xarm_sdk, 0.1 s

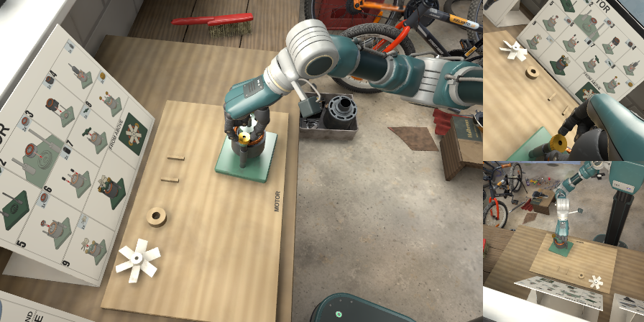R 515 -154 138, 0 0 -100, 89 46 0, 11, tips 15 29 124, 16 65 126, 6 45 69, -10 41 62, -22 41 57. Camera 365 280 721, 19 -53 -83, -93 -37 3
arm.set_servo_cartesian([514.9, -153.6, 138.0, 179.9, -0.2, 117.1])
arm.set_gripper_position(97)
arm.move_thumb(15.1, 28.9, 124.3)
arm.move_index(15.8, 65.0, 125.9)
arm.move_middle(6.5, 44.7, 68.7)
arm.move_ring(-9.8, 41.3, 62.4)
arm.move_little(-21.8, 40.6, 56.7)

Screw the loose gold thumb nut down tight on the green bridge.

arm.set_servo_cartesian([514.3, -153.6, 138.1, 180.0, -0.2, 117.0])
arm.set_gripper_position(148)
arm.move_thumb(14.1, 24.4, 124.3)
arm.move_index(15.8, 68.5, 125.8)
arm.move_middle(6.4, 44.7, 68.3)
arm.move_ring(-9.8, 41.2, 61.9)
arm.move_little(-21.6, 40.6, 56.9)
